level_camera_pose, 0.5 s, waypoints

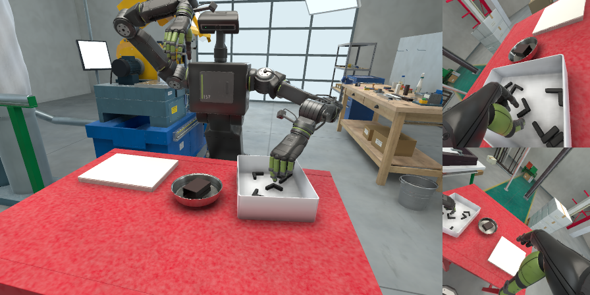R -135 9 912, 0 100 0, -22 0 -97, 96, tips 15 -12 123, 21 106 124, 4 106 125, -13 107 122, -28 104 102. L 188 352 664, 0 100 0, 79 0 61, 13, tips 15 -27 124, 15 -66 125, 7 -43 74, -10 -40 66, -21 -39 60. Camera 399, 1 36 93, 100 -1 0
R466502478500600500478500403096t500500500i500500500m500500500r500500500l500500500 L547588416500600500579500561013t500500500i500500500m500500500r500500500l500500500

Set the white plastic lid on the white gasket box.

L547594414500600500579500562013i500499500r500500499
